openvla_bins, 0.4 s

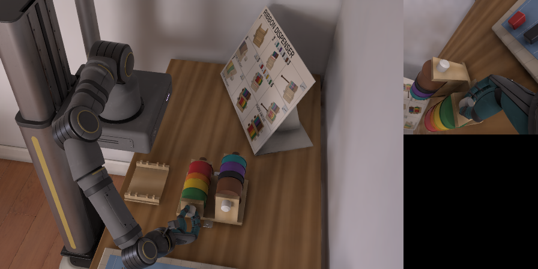R -27 203 1198, 19 -67 72, 63 64 44, 16, tips 12 24 105, 18 52 105, 3 52 105. Base. Camera 1024, 0 -71 -70

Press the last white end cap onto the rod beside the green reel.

128 126 129 128 128 128 2 128 128 128 128 128 128 128 128 128 128 128 128
